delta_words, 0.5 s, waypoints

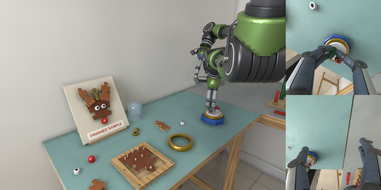R 324 275 993, 0 100 0, 70 0 72, 126, tips 0 -75 146, 12 74 147, -12 74 147. L 300 364 761, -5 99 -9, 41 11 91, 8, tips 0 13 145, 12 -11 146, -12 -13 146. Base. Camera 439, -1 36 93, 100 4 0

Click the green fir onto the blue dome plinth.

R right 0 tipaway 0 L down 8 near 1 tipaway 0 close 8t500497499i500503499m500504499 B500500500
